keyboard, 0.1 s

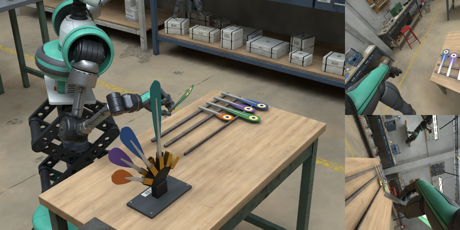R -47 840 1583, 75 66 8, 33 -47 82, 7, tips 16 37 124, 24 59 125, 7 58 125, -9 40 60, -20 38 54. L 37 664 2137, 0 100 0, -96 0 -29, 96, tips 15 12 123, 21 -106 124, 4 -106 125, -13 -107 122, -28 -104 102. Base. Camera 1015, -2 48 88, 100 4 0

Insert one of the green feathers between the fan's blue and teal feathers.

R> a7 r5 s19 k2 e2 l2 x7
